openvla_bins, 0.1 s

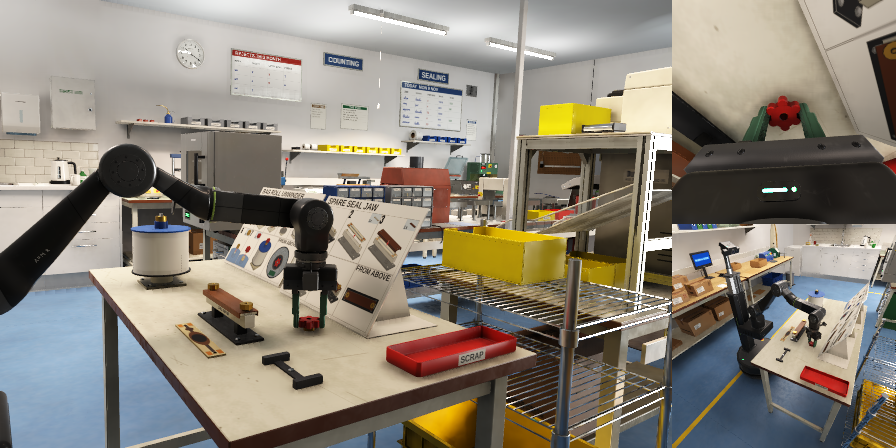R -57 207 1088, -3 99 11, 100 3 5, 44. Base. Camera 350, 3 -99 -11

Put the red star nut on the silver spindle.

124 116 130 128 123 127 78 128 128 128
